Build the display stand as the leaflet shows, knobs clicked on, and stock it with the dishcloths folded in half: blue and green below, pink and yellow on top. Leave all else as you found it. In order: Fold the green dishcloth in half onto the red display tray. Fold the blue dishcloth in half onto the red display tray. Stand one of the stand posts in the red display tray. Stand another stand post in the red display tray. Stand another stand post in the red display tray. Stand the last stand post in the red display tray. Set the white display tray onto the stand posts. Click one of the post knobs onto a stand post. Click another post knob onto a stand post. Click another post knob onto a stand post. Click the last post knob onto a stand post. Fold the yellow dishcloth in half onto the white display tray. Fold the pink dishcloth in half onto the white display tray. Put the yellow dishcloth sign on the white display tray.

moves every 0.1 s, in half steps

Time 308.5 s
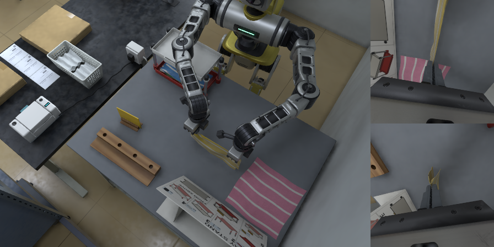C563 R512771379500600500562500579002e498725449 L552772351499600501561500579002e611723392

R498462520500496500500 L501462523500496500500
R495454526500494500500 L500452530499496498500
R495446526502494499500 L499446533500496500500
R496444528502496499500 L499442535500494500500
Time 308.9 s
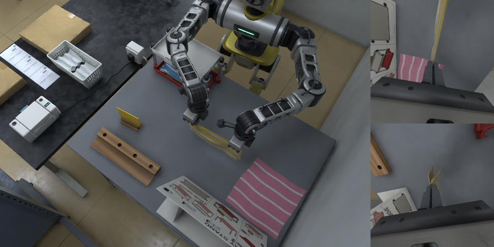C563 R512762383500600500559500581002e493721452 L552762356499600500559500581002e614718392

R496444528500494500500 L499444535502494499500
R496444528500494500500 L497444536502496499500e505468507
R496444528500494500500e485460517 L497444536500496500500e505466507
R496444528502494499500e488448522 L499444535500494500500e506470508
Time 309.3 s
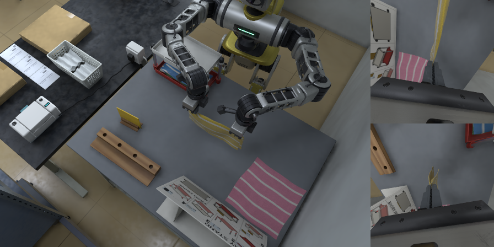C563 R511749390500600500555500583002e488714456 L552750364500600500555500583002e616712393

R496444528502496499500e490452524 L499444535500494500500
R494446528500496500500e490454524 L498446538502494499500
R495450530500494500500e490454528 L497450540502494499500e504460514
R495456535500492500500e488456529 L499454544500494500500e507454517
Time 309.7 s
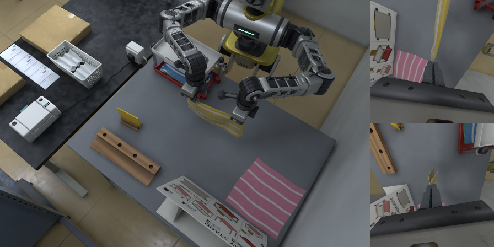C563 R510737396500600500552500585002e486703461 L551738373500600501551500586002e616704396

R496462536500492500500e485460532 L498460548500494500500e509458518
R493468542502492499500e480466534 L498470553500492500500e510468513
R493474546502490499500e474478537 L498476557500490500500e508476510
R492480549500490500500e471486536 L497478562502490499500e508482510
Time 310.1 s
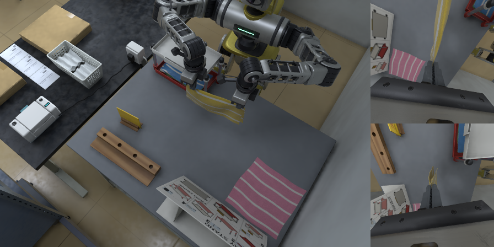C563 R508730407500600500545500589002e481695469 L551730386500600500545500589002e619697399

R492482549500490500500e473482539 L498480564502490499500
R492484549500490500500e476478542 L496484564500490500500
R492486549500490500500e478484541 L496486564500490500500
R493490551502490499500 L498490564502492499500
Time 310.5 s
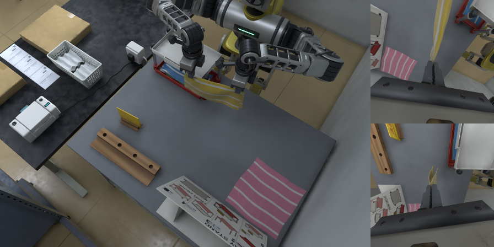C563 R506726418500600499538501592002e475692479 L550726401500600500538500593002e619693401

R491494551502490499500 L499494565503492501500
R491496551500490500500 L497496566501490502500
R493498551500490500500 L497498566500490500500
R493500551502490499500 L497500566502490499500e493478514
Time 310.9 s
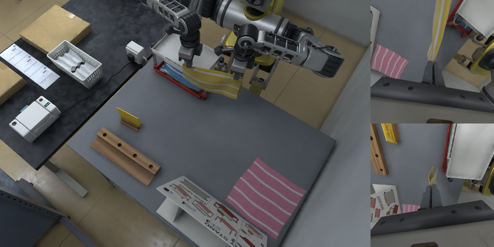C563 R505726429500600499531500595002e469692487 L550726416500600500531500595002e619690403

R491500551503490501500 L497500566500490500500
R491498551501490502500e482494546 L497500566500490500500
R493500551500490500500e486490551 L497500566502490499500
R493500551500490500500e485498547 L499500565502490499500
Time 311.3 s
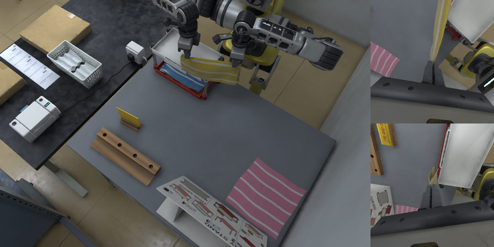C563 R503726441500600499524501597002e465692497 L549726430500600500523500597002e617685406

R493500551502490499500e483506542 L497500566500490500500
R491500551502488499500 L497500566500490500500
R493500551500488500500 L497500566500490500500
R493500546500492500500 L498500559500490500500e479490513
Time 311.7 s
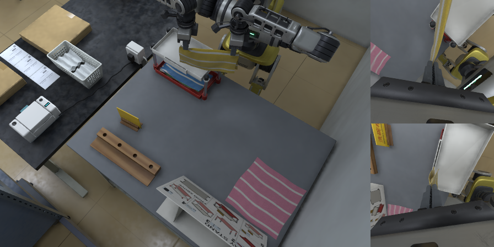C563 R501726451500600499516501599002e461694506 L549726443500600500516500599002e613680411

R493500540502494499500 L499500550503492501500e481492512
R496500528502494499500 L499500533502496499500
R498498516500496500500 L499498520500498500500
R499498507 L500500511
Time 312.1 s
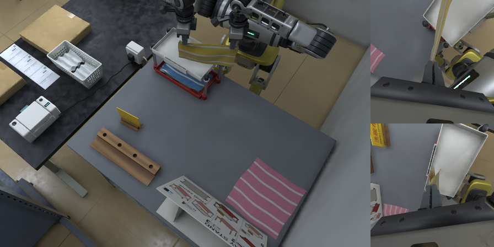C563 R500725458500600500512500599002e460696512 L549726452499600500512500599002e610678413

hold
hold
hold
hold
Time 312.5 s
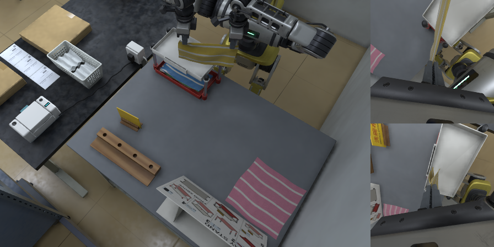C563 R500725458500600500512500599002e460696512 L549726452499600500512500599002e610678414

hold
B499500497
B497500486
B495500472
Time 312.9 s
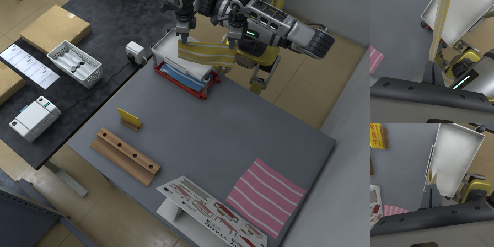C563 R500726460500600500515500599002e460696514 L548726453499600500515500599002e608678413

R499500503 B492500458
B489501446
R499500503 B488501437
B487501432
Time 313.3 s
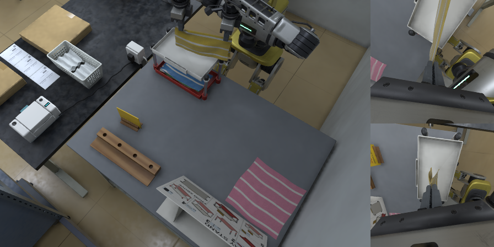C563 R496726479500600500532500595002e466696537 L542726464499600500532500595002e596678414

L498500501 B486501430
B486501431
B487501435
R500500500 B489500442
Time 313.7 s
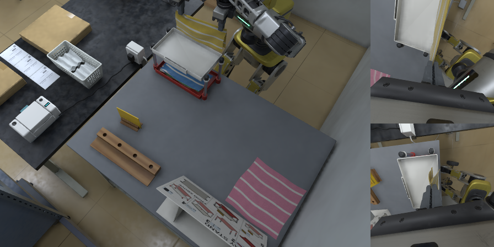C563 R497726502500600499551500586002e479696566 L538726478500600500551500586002e580678417

B491500451
B493500463
R499500498 L501500497 B496500478
hold
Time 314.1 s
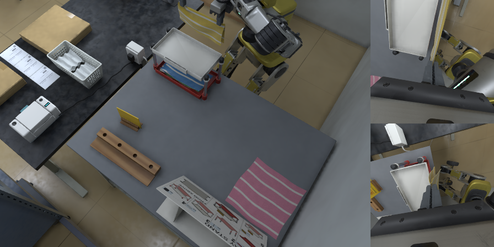C563 R498725513500600499559500581002e489696580 L538726484499600500559500581002e572678421

R498500496
hold
hold
hold
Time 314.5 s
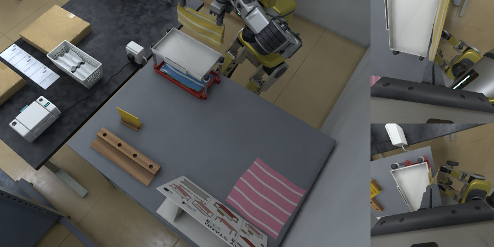C563 R498726512500600500559500581002e489696579 L537726484500600500559500581002e572678421

hold
hold
hold
hold
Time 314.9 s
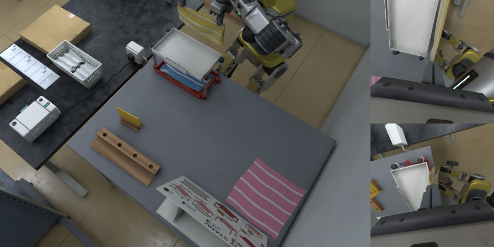C563 R498726512500600500559500581002e489696579 L537726484500600500559500581002e572678421

hold
hold
hold
hold
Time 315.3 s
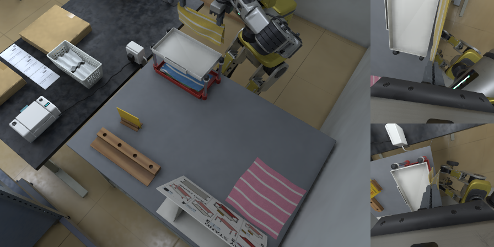C563 R498726512500600500559500581002e489696580 L537726484500600500559500581002e572678421

hold
hold
hold
hold
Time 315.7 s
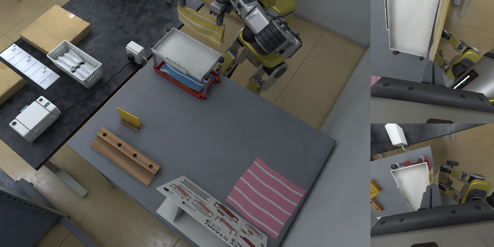C563 R498726512500600500559500581002e489696580 L537726484500600500559500581002e572678421

hold
hold
hold
hold
hold
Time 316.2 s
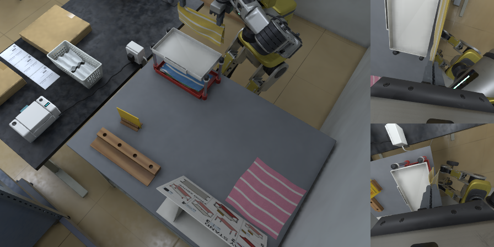C563 R498726512500600500559500581002e489696580 L537726484500600500559500581002e572678421

hold
hold
hold
R500504500 L500504500
R500508500 L500508500
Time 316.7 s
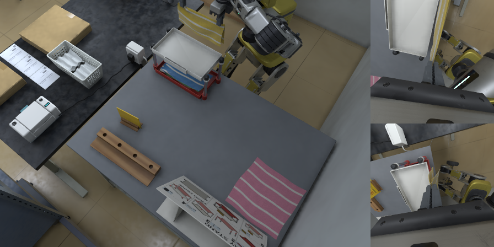C563 R498726512500600500559500581002e489696580 L537726484500600500559500581002e572678421

R501514502 L500514500
R501520502 L500520500
R500524500 L501524502
R500528500 L501528502
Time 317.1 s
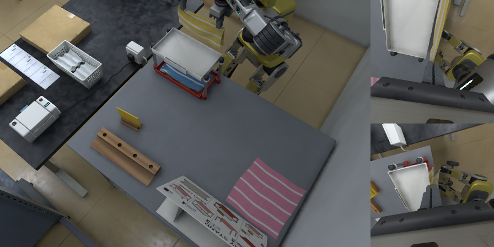C563 R498731512500600500559500581002e488698580 L538731484500600500559500581002e571680420

R501530502 L500530500
R501530502 L498528501
R500528500 L498528501500502500500
R497528499 L499528498499502498500
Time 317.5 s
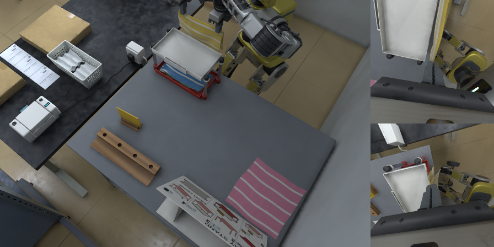C563 R498737513500600500559500581002e487701582 L537738484500600500559500580002e569682419

R496526495502502499500 L497526493
R494524492 L494524492502500499500e499508492
R490522487502500499500 L490524487504500498500e500510489
R489522485502500499500 L489522485
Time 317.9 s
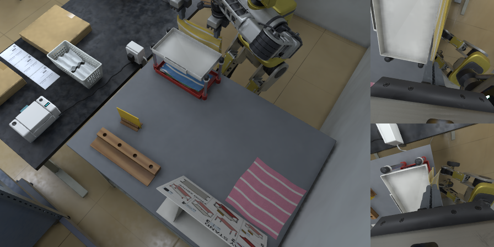C563 R497743510501600501559498580002e485702580 L536743482501600501559498581002e568684417

R489522485504500498500 L488522486502500499500
R488522486 L488520486504500498500
R489522483501500497500e495500483 L489520483503500497500
R489520483501500497500 L489522483
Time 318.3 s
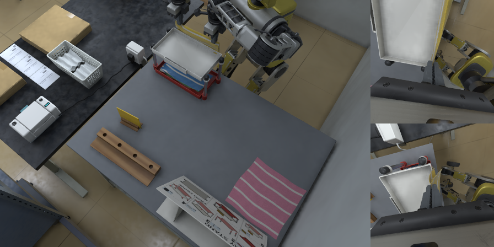C563 R494748507503600503559496580002e484703576 L533748478503600503559496580002e567688414

R488520486504500498500 L489522483502500499500
R488522486 L489520483504500498500
R489520483502500499500 L489518483504500498500
R489516483504500498500 L487516484504500498500
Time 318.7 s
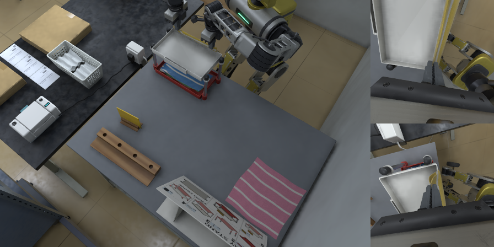C563 R491752503504600506559493580002e482704572 L530752475504600506559493580002e567692411

R486514482505500496500 L486514482503500497500
R486512482505500496500 L485512480505500496500
R486510482505500496500 L486510482505500496500
R485510480506500498500 L486510482505500496500
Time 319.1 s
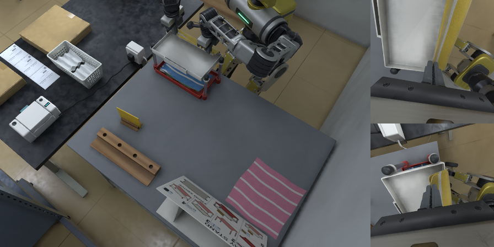C563 R489755500507599509559489580002e480705567 L528755471507599509559489580002e567696408

R485510480506500498500 L485510480505500496500
R485508480505500496500 L485508480507500495500
R485508480507500495500 L487508479507500495500
R485510480507500495500 L487510479505500496500e505508491
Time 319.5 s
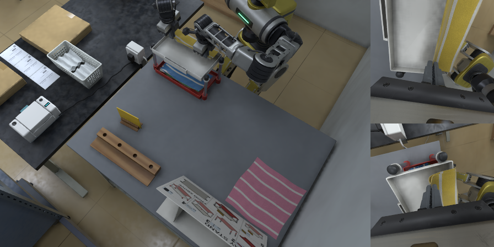C563 R485757495510599514558483580002e479706560 L524757467510599514558483579002e567700405

R488508481505500496500 L485510480506500498500
R486508482506500498500 L486508482506500498500
R486508482507500497500 L488508481507500495500
R488508481507500495500 L486508482507500495500
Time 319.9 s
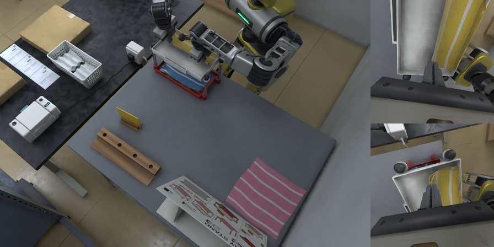C563 R482759491513597519558477578002e478707553 L521759462514597519558477578002e567703404

R486508482507500495500 L486508482507500495500
R487508484507500495500e502500469 L489508483507500495500
R489508483507500495500 L489508483507500495500
R489508483507500495500 L489508483507500495500
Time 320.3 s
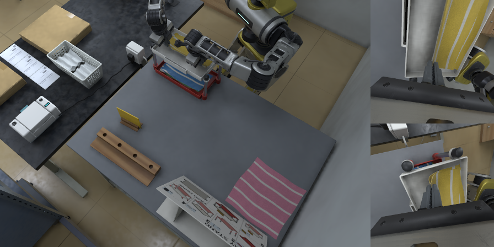C563 R479760487518595524556470577002e479707546 L518761458517596524557470577002e567707402

R489510485507500495500 L489510485507500495500
R490510487505500496500 L490510487505500496500
R492510490506500498500 L491510489503500497500
R492512492506500498500 L492512492503500497500
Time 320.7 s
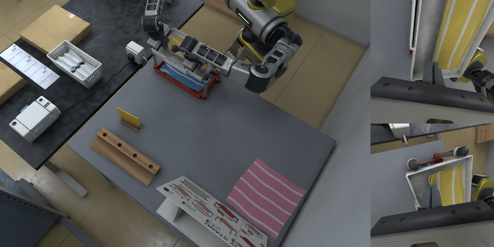C563 R477763484520594528556465576002e479709540 L516763455521594527556466576002e566710402

R494512492 L495512493503500497500
R495510493504500498500 L495508493504500498500
R496506495 L497506497504500498500
L499504498
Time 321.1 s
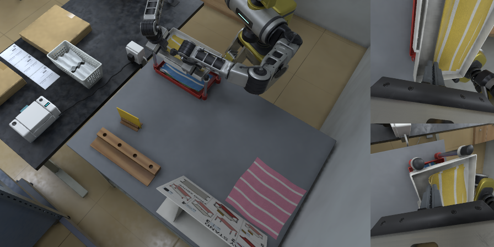C563 R476765483521593530555463575002e479711537 L515765454522593530555463575002e565712401

R500502500
hold
R500500500501500497500
hold
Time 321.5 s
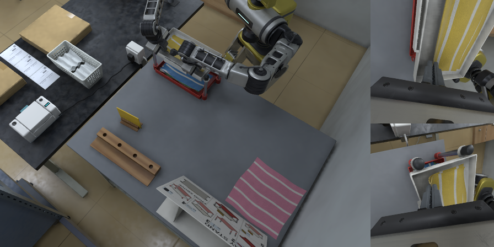C563 R476765483522593530555462575002e479711537 L515765454522593530555463575002e565712401

R500500500500500500500
hold
hold
R500500500500500500518 L499500498500500500517
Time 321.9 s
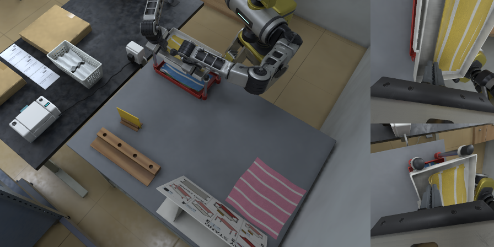C563 R476765483522593530555463575005e479711537 L515765454522593530555463575002e565712401

hold
L500500500
hold
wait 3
R497494499 L497494499
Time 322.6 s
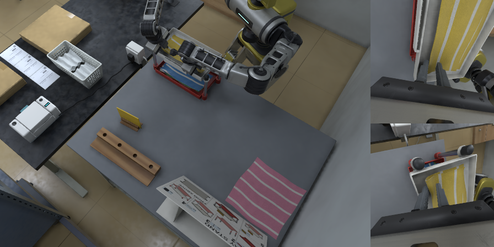C563 R476765483522593530555463575020e479711537 L515765454522593530555463575019e565712401

R497488497e506484493 L497488497
R495482493e509476490 L495482493
R496476491e508482488 L494478492
R494472492e510482487 L494472492
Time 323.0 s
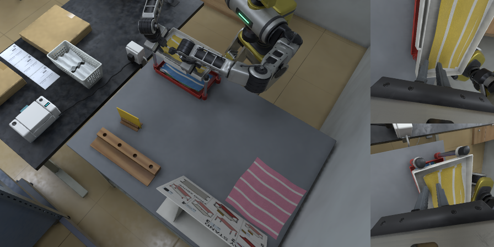C563 R475760481522593530555463575020e481707535 L514760452522593530555463575019e565711402

R492470490e513478484 L494470490
R492468490e515474483 L492468490
R494472490e513480484 L492472492
R496484495 L496484495
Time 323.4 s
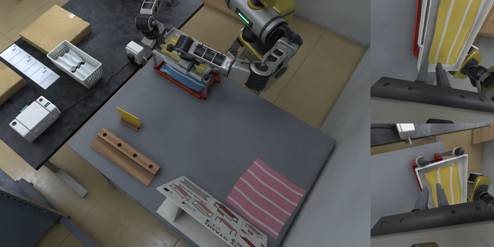C563 R473754479522593530555463575020e484703531 L512754450522593530555463575019e565708403

R499496498
hold
hold
B500500501
B502500508
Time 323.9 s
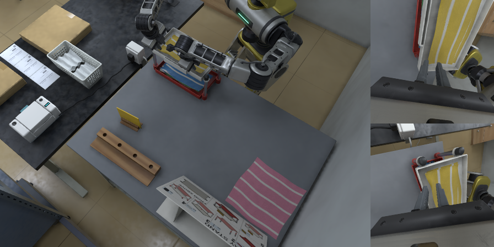C563 R473754479522593530554463575020e484702531 L512754450522593530555463575019e565708403

B504500520
L501500497 B507500535
R501500497 B510501548
L501500497 B512501558
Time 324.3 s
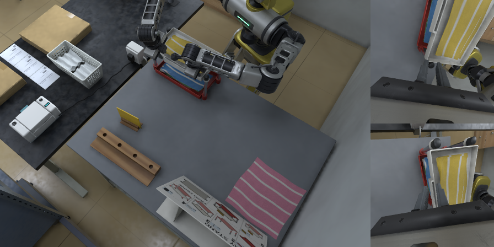C563 R476754463518593533545463581020e480702518 L518754439518593532546463581019e574708399

B513501565
B514501569
B514501570
B513500568
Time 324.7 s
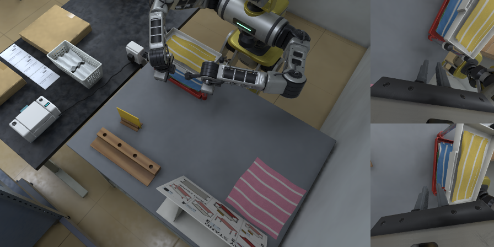C563 R483754439512593536529462588020e477702491 L529754423512593535530463588019e594708395

R500500500 B512500563
B511501555
B509501544
B507500531
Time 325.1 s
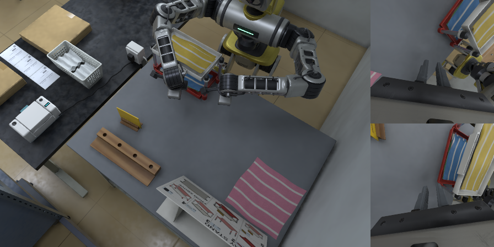C563 R494754417505593537512462592020e478702469 L542754410505593537513463592019e610708394

R499500503 B504500517
hold
R499500503 L498500501
hold
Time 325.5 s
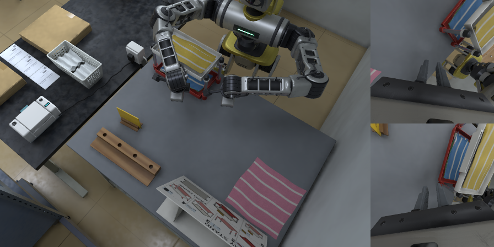C563 R495754416504593537511463592020e479702466 L543754410505593537511463592019e613708394

hold
hold
L503504492498502501504
L507508480496506502514
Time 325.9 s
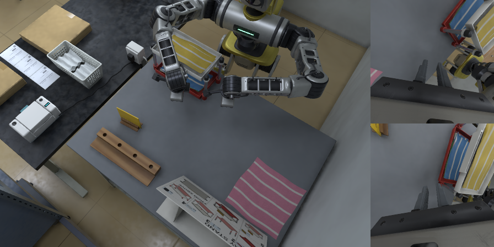C563 R495754416504593537511463592020e478702466 L543754409505593536512463592023e613708394

L514516462494510502500
L521522446491514504514
L526528433487518505500
L529532423487520505513
